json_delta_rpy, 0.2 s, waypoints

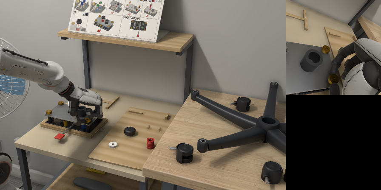R 522 -53 56, 4 -2 -100, 86 -51 4, 6, tips 17 46 155, 32 84 157, 9 63 103, -14 59 91, -31 57 82. Base. Camera -494 -786 785, 81 39 -44, 43 -90 1

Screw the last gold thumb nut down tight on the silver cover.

{"arm": {"position": {"x": 0.0, "y": 0.2, "z": 0.2}, "grip": 0.00, "thumb": {"thumb_x": 9.0, "thumb_y": 4.0, "thumb_z": -2.0}, "index": {"index_x": -6.0, "index_y": -3.0, "index_z": -2.0}, "middle": {"middle_x": 0.0, "middle_y": 0.0, "middle_z": 0.1}, "ring": {"ring_x": 0.0, "ring_y": 0.0, "ring_z": 0.1}, "little": {"little_x": 0.3, "little_y": 0.0, "little_z": 0.1}}, "base": {"forward": 0.0, "left": -0.1, "turn_left": 0.0}}
